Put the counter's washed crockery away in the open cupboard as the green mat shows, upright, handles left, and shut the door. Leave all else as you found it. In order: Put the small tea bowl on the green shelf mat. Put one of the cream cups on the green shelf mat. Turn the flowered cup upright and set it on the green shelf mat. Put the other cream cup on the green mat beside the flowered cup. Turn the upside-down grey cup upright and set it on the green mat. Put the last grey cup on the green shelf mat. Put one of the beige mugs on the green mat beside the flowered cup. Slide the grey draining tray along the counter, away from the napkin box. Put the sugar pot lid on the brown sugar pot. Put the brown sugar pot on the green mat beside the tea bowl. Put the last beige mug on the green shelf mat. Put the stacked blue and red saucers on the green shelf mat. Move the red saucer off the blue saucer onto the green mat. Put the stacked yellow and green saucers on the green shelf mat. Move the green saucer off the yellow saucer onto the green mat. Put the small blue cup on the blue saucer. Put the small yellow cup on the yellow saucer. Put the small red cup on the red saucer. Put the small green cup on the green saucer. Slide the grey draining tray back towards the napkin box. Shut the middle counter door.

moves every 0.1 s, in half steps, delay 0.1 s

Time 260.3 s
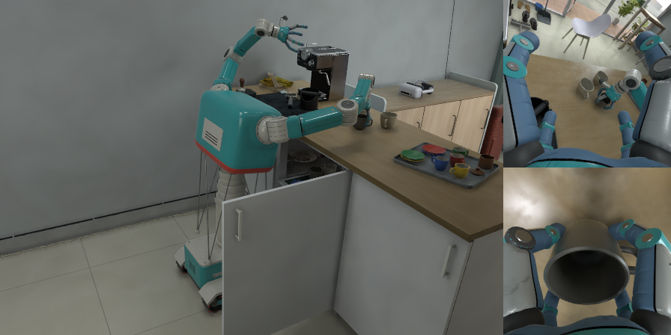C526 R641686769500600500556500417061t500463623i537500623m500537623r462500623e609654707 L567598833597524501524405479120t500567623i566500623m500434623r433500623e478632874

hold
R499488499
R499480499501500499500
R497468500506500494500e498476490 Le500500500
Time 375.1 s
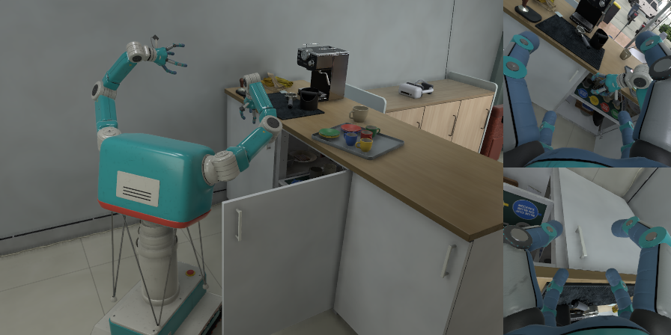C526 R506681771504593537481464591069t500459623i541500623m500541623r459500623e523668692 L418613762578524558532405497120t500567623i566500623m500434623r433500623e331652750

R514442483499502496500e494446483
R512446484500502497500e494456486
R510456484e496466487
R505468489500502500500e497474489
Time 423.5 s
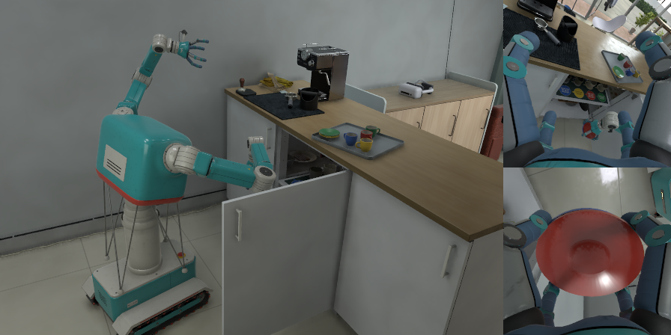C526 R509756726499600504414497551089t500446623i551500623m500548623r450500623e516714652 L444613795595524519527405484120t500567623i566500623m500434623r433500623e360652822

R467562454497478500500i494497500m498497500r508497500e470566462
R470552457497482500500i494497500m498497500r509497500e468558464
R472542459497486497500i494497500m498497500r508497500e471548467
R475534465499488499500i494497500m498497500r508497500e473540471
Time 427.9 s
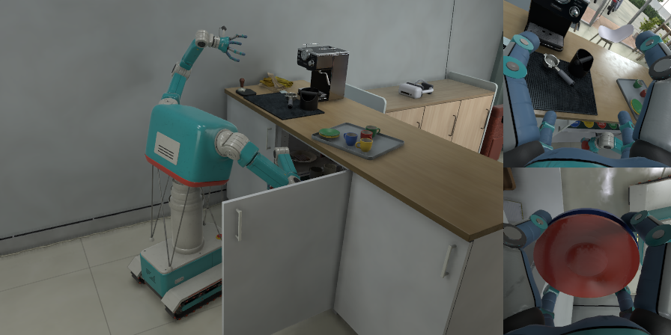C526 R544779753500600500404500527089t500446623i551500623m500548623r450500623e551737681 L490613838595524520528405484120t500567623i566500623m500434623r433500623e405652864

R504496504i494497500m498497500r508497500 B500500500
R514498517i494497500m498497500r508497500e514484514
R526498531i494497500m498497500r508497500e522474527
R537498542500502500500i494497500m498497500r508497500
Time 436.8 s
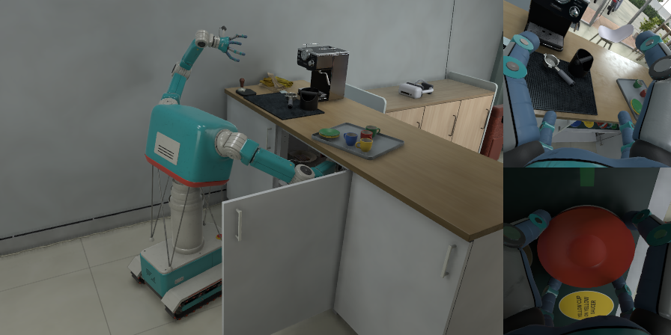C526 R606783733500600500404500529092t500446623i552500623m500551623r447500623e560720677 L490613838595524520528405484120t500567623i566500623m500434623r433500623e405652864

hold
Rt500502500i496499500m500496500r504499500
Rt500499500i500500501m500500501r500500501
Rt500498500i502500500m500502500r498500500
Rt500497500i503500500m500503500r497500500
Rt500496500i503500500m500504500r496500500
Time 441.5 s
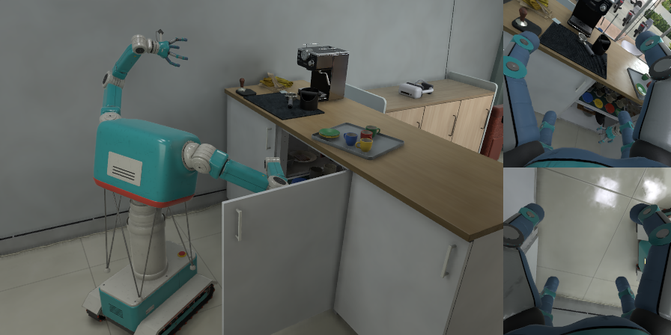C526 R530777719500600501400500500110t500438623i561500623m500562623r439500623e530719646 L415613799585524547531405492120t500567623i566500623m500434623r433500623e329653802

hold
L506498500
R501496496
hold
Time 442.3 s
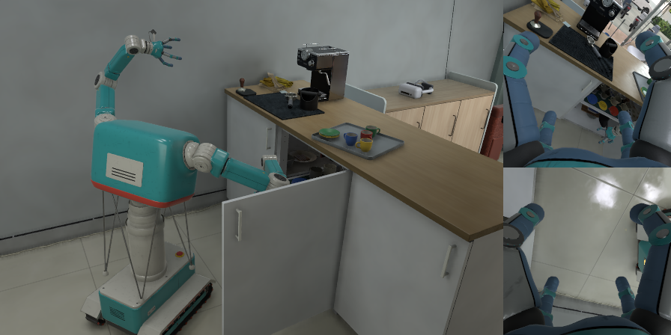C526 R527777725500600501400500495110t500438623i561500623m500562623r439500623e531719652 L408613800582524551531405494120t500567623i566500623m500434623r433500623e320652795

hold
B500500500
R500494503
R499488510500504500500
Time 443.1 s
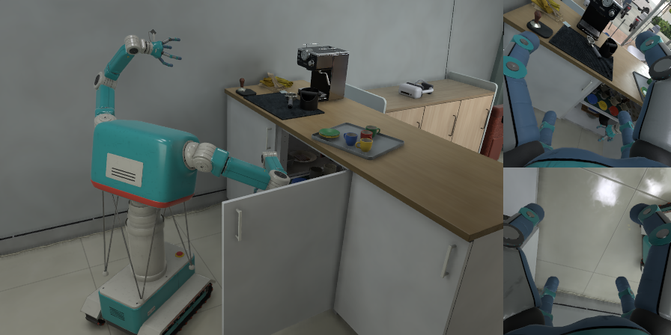C526 R528774729500600501400500500110t500438623i561500623m500562623r439500623e532717655 L408613799582524551531405494120t500567623i566500623m500434623r433500623e320652795

R501456542500516500500e508474541
R502448547501518499500e508468547
R501440548503518500500e508464547
R501432551503522500500e506458548
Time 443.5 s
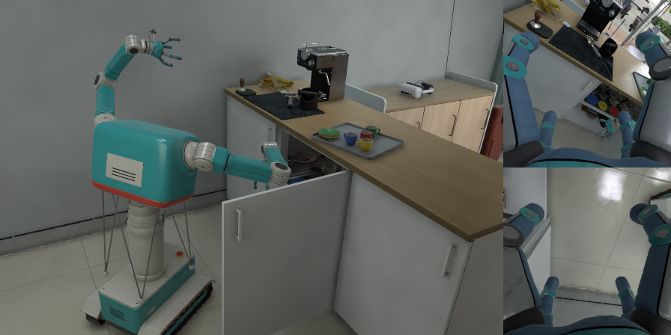C526 R528764739501600502401501512110t500438623i561500623m500562623r439500623e533712664 L408613800582524552531405494120t500567623i566500623m500434623r433500623e320652795

R501424554503524497500e505450552
R499418552503524497500e502444552
R501412551504526499500e499440550
R501404548504528499500e497436547
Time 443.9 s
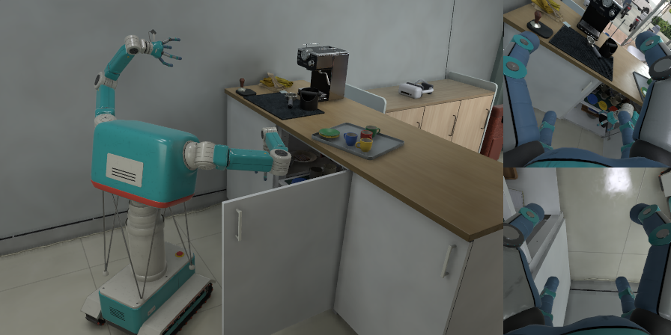C526 R528748751502600504404501529110t500438623i561500623m500562623r439500623e535701675 L408613800582524552531405494120t500567623i566500623m500434623r433500623e320653795

R498398545506530497500e494434544
R496394541506532497500e491430538
R495388534506532497500e489424528
R493388530508530497500e486424529
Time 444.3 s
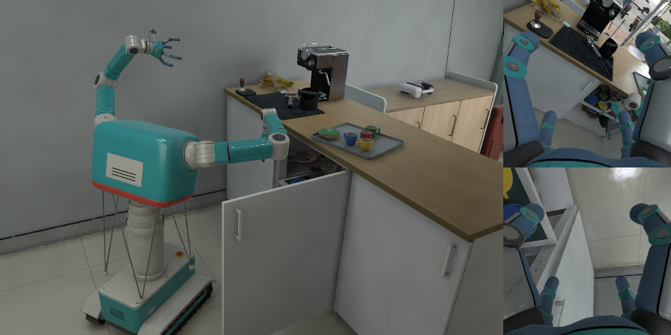C526 R528726760505600507414501550110t500438623i561500623m500562623r439500623e533687684 L408613800582524552531405494120t500567623i566500623m500434623r433500623e320652795

R493388524508530497500e485428519
R492390517510530498500e483428514 Le500500500
R490392513510530498500e482434507
R490396507508528500500e480436503
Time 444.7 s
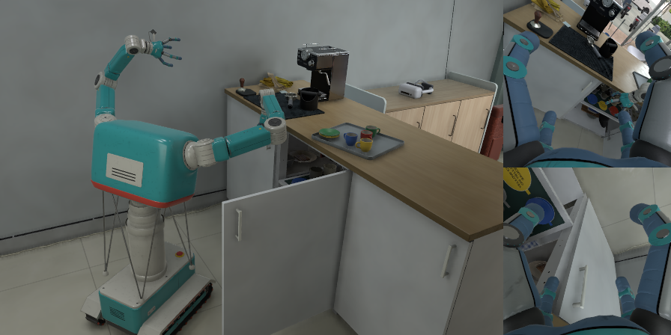C526 R527700765510599512429498571110t500438623i561500623m500562623r439500623e529667689 L408613800582524551531405494120t500567623i566500623m500434623r433500623e320652795

R489406503510526501500e480438503
R490414499510524501500e483450497
R490418496510522501500e483452495
R490430493507518501500e484460496
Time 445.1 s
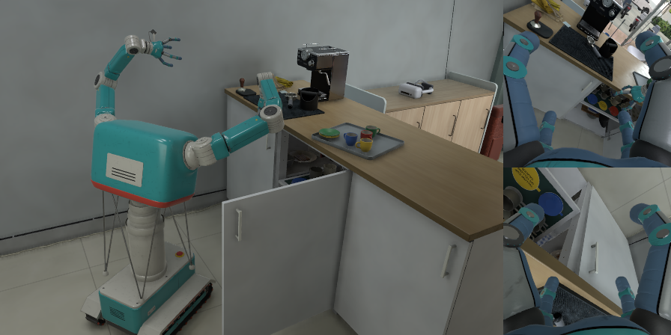C526 R525683766511598517442493581110t500438623i561500623m500562623r439500623e526657689 L408613800582524552531405494120t500567623i566500623m500434623r433500623e320652795

R491440494507516501500e486466495
R491454494506512500500e489474495
R494464494506510500500e493480496
R497476494
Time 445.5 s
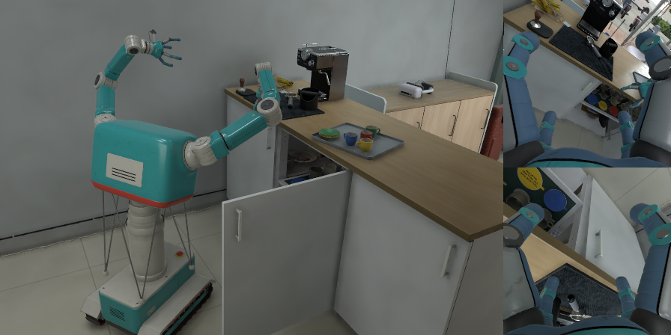C526 R523672765513597520451488586110t500438623i561500623m500562623r439500623e523650688 L408613800582524551531405494120t500567623i566500623m500434623r433500623e320653795

R499488496
R499496499500500500500
hold
hold
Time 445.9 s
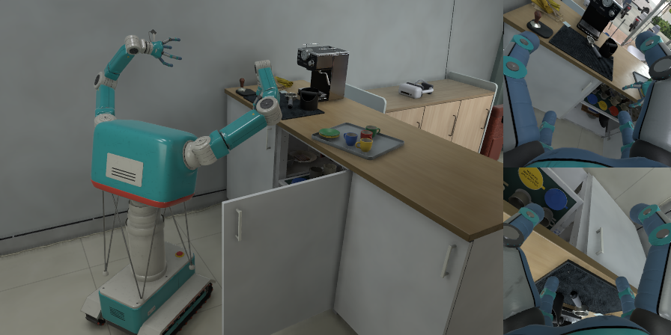C526 R523670765513597521452487587110t500438623i561500623m500562623r439500623e522648688 L408613800582524551531405494120t500567623i566500623m500434623r433500623e320652795

hold
hold
hold
hold
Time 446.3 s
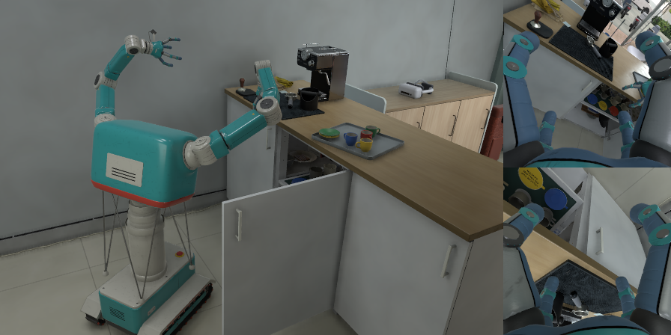C526 R523670765513597521452487587110t500438623i561500623m500562623r439500623e522648688 L408613800582524552531405494120t500567623i566500623m500434623r433500623e320652795

R500498497 B501500499
B507500491
B518500478
L503500503 B530499460
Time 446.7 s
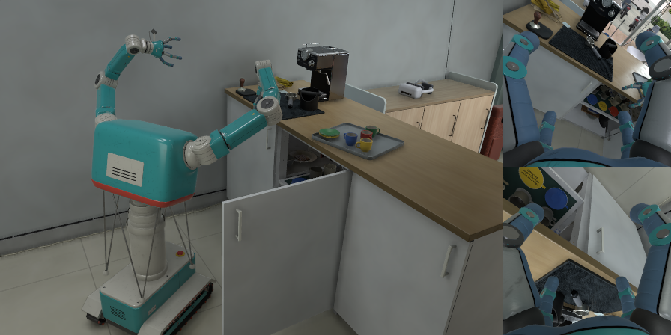C526 R524670765513597521453487587110t500438623i561500623m500562623r439500623e523649688 L410612801583524551531405494120t500567623i566500623m500434623r433500623e321652796

R504500499 B540497445
L506500500 B548495435
R501498499 L504498499 B555492432
B560490434
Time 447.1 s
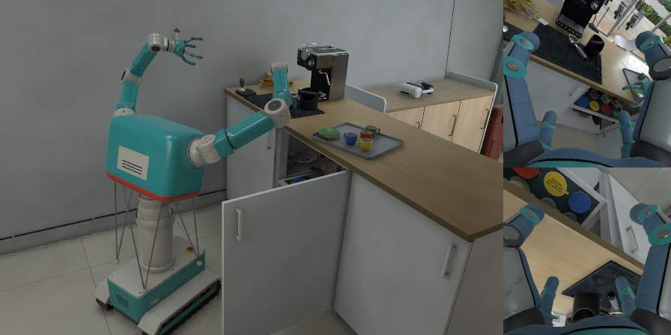C526 R550670753517597518472488595110t500438623i561500623m500562623r439500623e534649678 L446613812592524532529405488120t500567623i566500623m500434623r433500623e359652827

B563488442
B561487451
B556485456
B549484465
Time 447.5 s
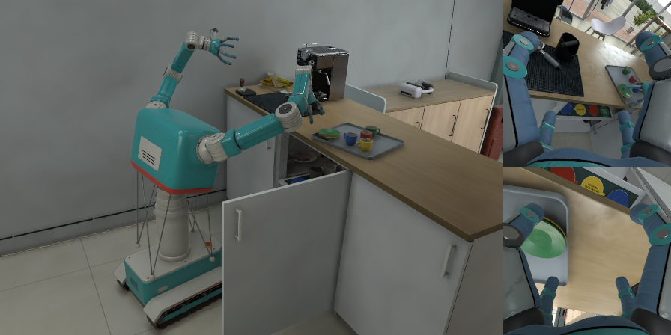C526 R575670739520597514492488599110t500438623i561500623m500562623r439500623e542649670 L485613818596524513526405482120t500567623i566500623m500434623r433500623e397652848

B539482477
L493496499 B529481489
R496496499 B516480503
R494494500 L491494497
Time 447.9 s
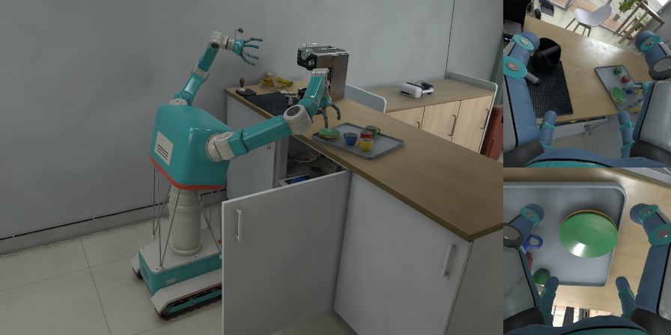C526 R591671730522597511505487599110t500438623i561500623m500562623r439500623e549649664 L512613820597524501524405479120t500567623i566500623m500434623r433500623e432652861

hold
hold
hold
hold
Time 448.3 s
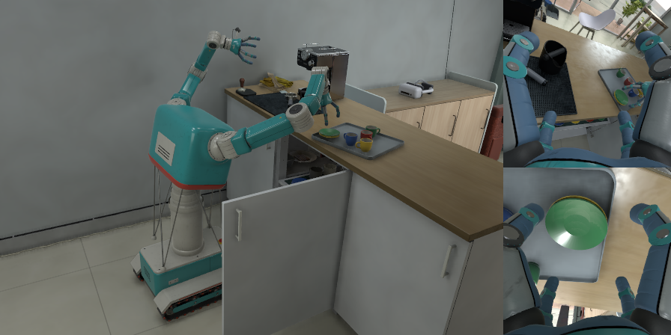C526 R591670736521597512500487599110t500438623i561500623m500562623r439500623e553648669 L507613822597524505525405480120t500567623i566500623m500434623r433500623e428652862

hold
hold
hold
hold
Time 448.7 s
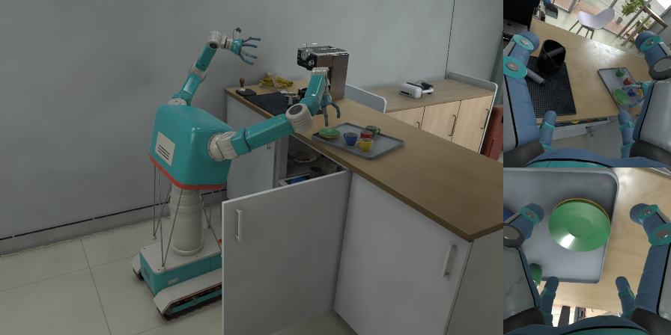C526 R590670735521597512501487599110t500438623i561500623m500562623r439500623e552649668 L508613822597524504524405480120t500567623i566500623m500434623r433500623e429652861

hold
R507506498499500504500t500497500i503500500m500503500r497500500 B500500500
R517514500496500507500
R527524501495502511500t500498500m500502500
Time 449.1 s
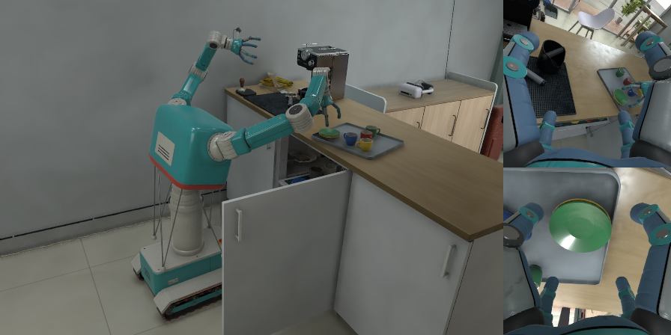C526 R592671735519597511502488599112t500437623i562500623m500563623r438500623e553649669 L508612822597524504524405480120t500567623i566500623m500434623r433500623e429652862

R528526502492500514500
R530530501492500514500
R527532501492500514500
R520528500492500514500
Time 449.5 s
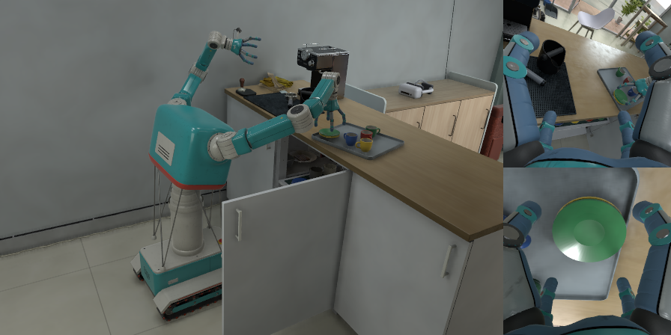C526 R598678735509599505503494600115t500436623i564500623m500564623r436500623e554652676 L508613822597524504524405480120t500567623i566500623m500434623r433500623e429652862

R511524500492500511500
R506520500494500509500
R501514499497500506500
R499506499
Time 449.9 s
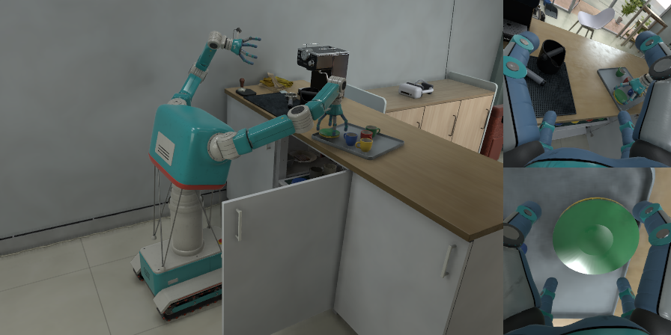C526 R600684735501600500503499600115t500436623i564500623m500564623r436500623e555655683 L508613822597524504524405480120t500567623i566500623m500434623r433500623e429652862

hold
hold
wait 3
R500496500
hold
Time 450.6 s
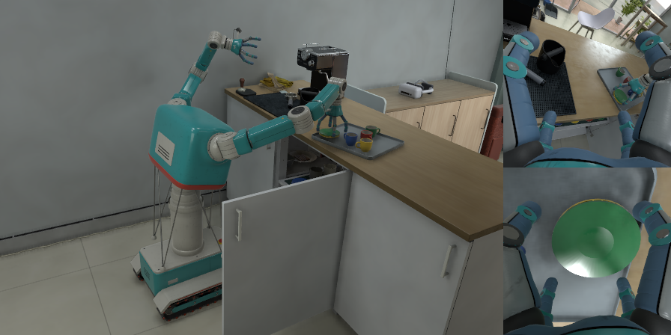C526 R600684735500600500503500600115t500436623i564500623m500564623r436500623e555655683 L508613822597524504524405480120t500567623i566500623m500434623r433500623e429652862

hold
R497496500
hold
hold
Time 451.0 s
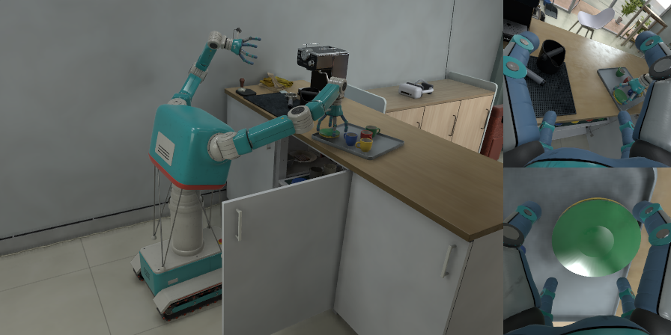C526 R600684735500600500503500600115t500436623i564500623m500564623r436500623e555655683 L508613822597524504524405480120t500567623i566500623m500434623r433500623e429652862

R499500499
R499506499
R499508499
R499508499
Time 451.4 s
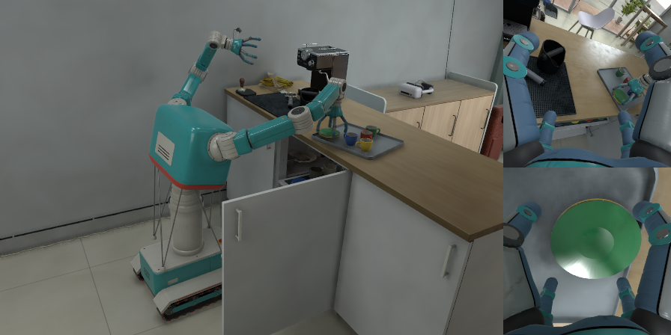C526 R600686735500600500503500600115t500436623i564500623m500564623r436500623e556656683 L508613822597524504524405480120t500567623i566500623m500434623r433500623e429652862

R499506499
R499508499
R499508499
R499508499
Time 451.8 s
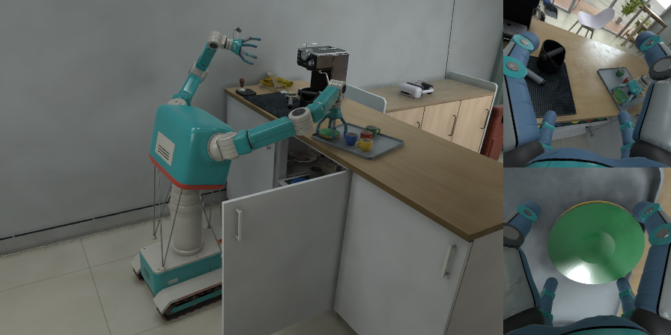C526 R600688735500600500503500600115t500436623i564500623m500564623r436500623e556657682 L508613822597524504524405480120t500567623i566500623m500434623r433500623e429652862

R499506499
R499506499
R500508500
R500508500
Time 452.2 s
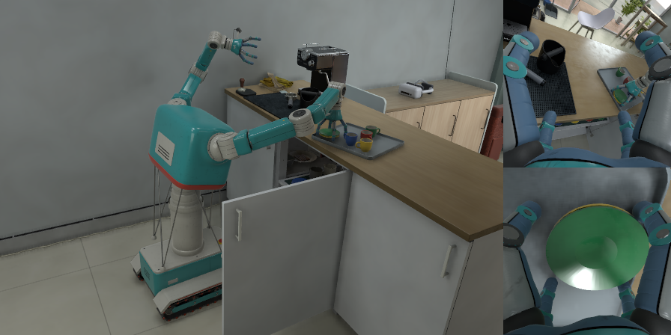C526 R600690735500600500503500600115t500436623i564500623m500564623r436500623e557658681 L508613822597524504524405480120t500567623i566500623m500434623r433500623e429652862

R499508499
R499506499
R499496499
hold
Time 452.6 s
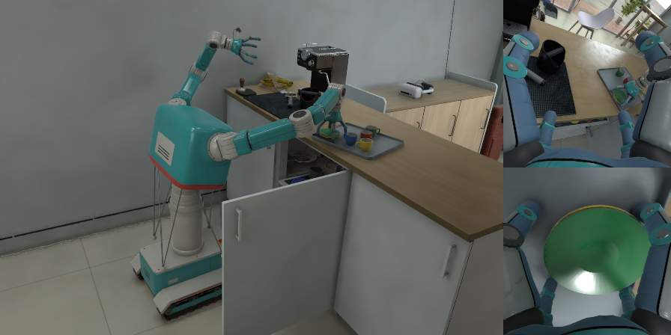C526 R600691735500600501503499600115t500436623i564500623m500564623r436500623e557658680 L508613822597524504524405480120t500567623i566500623m500434623r433500623e429652862

hold
hold
hold
hold
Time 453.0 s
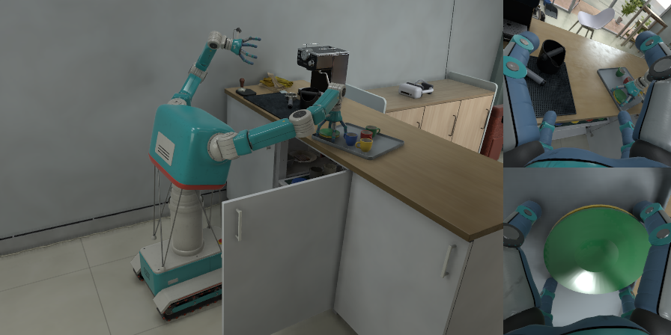C526 R600691735500600500503500600115t500436623i564500623m500564623r436500623e557658680 L508613822597524504524405480120t500567623i566500623m500434623r433500623e429652862

Rt500505500i496500500m500497500r504500500
R499494499t500507500i495500500m500495500r506500500
Rt500506500i495500500
Ri495500500m500495500r506500500
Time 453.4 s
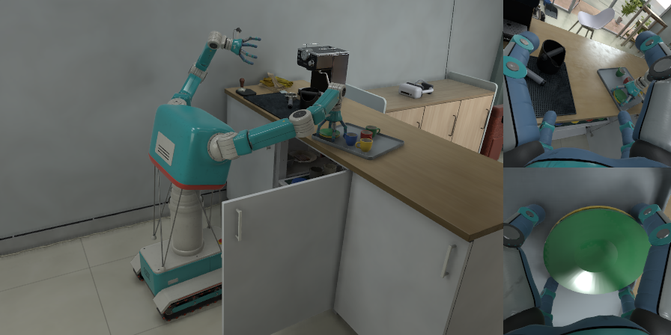C526 R600691735500600500503500600105t500442623i560500623m500560623r440500623e557658681 L508613822597524504524405480120t500567623i566500623m500434623r433500623e429652862

Ri495500500m500495500r506500500
Ri495500500m500495500r506500500
Rt500502500i494500500m500495500r506500500
Rt500503500i494500500m500495500r506500500
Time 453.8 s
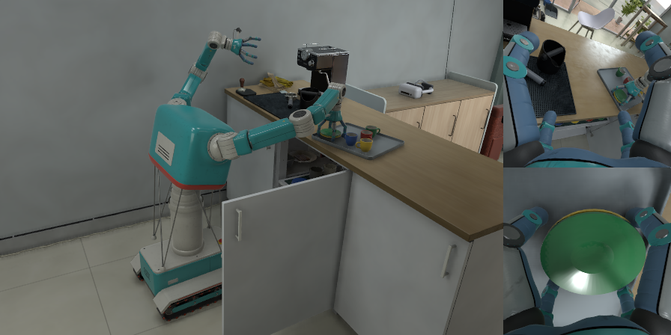C526 R600691735500600500503500600100t500443623i556500623m500556623r446500623e557658681 L508613822597524504524405480120t500567623i566500623m500434623r433500623e429652862

Rt500503500i499500500m500495500r506500500
Rt500504500i501500500m500499500r506500500
Rm500501500r500500501
Rt500504500m500501500r499500500
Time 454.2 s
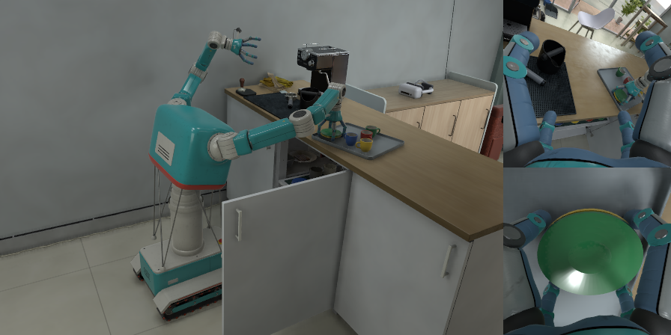C526 R600691735500600500503500600093t500447623i555500623m500554623r451500623e557658681 L508613822597524504524405480120t500567623i566500623m500434623r433500623e429652862

Rt500504500
Rt500504500
Rt500501500i496500500m500496500r503500500
Rt500503500i490500500m500489500r509500500
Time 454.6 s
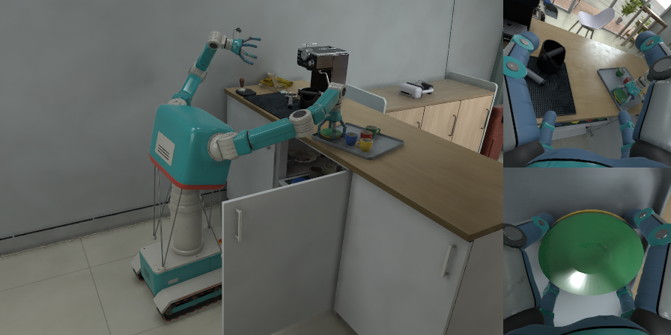C526 R600691735500600500503500600092t500450623i555500623m500555623r449500623e557658681 L508613822597524504524405480120t500567623i566500623m500434623r433500623e429652862

Rt500503500
Rt500505500r508500500
hold
hold
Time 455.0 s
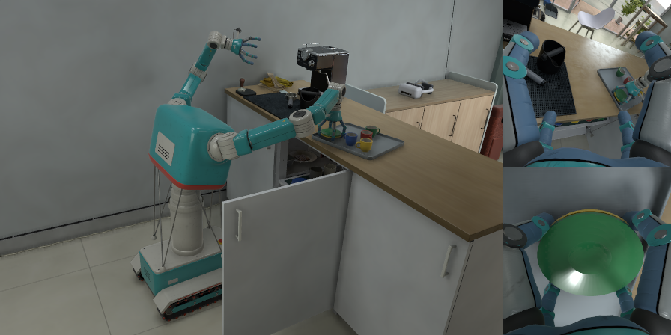C526 R600691735500600500503500600089t500450623i552500623m500552623r452500623e557658681 L508613822597524504524405480120t500567623i566500623m500434623r433500623e429652862

R497488497
R497478497
R499466499501500496500
R497454500503500494500
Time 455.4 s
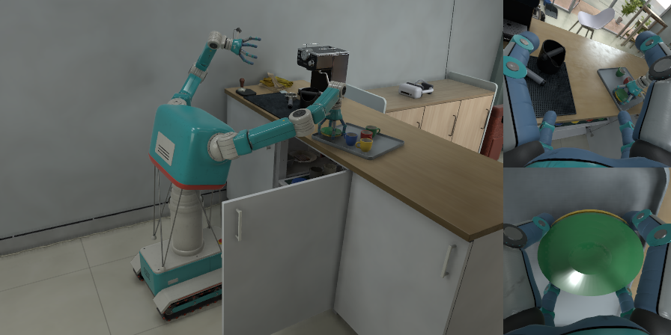C526 R600688735500600500503500600089t500450623i552500623m500552623r452500623e557658681 L508613822597524504524405480120t500567623i566500623m500434623r433500623e429652862

R490444496504500493500
R483442492504500490500
R474446486505500489500
R467454482504500490500
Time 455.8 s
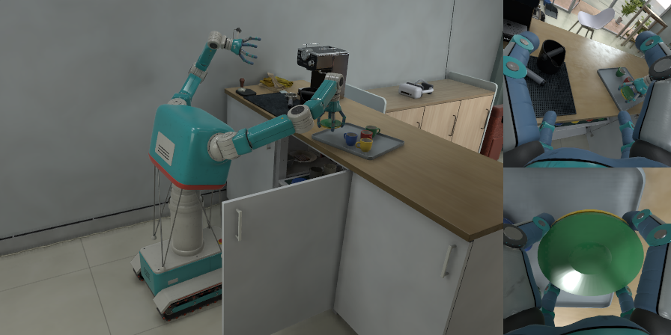C526 R598678734507600503503497600089t500450623i552500623m500552623r452500623e555653679 L508613822597524504524405480120t500567623i566500623m500434623r433500623e429652862

R464462482504500493500
R467472485503500494500
R480484489
hold
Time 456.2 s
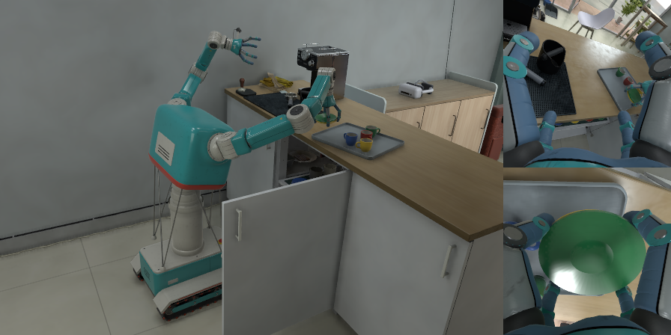C526 R591671731513599506503494600089t500450623i552500623m500552623r452500623e553650671 L508613822597524504524405480120t500567623i566500623m500434623r433500623e429652862

hold
hold
hold
hold
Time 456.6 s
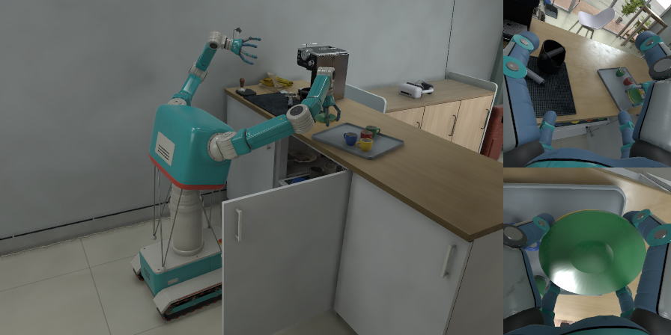C526 R591671731512599506503494600089t500450623i552500623m500552623r452500623e553650671 L508613822597524504524405480120t500567623i566500623m500434623r433500623e429652862

B499500499
B498500499
B496500499
B495500498
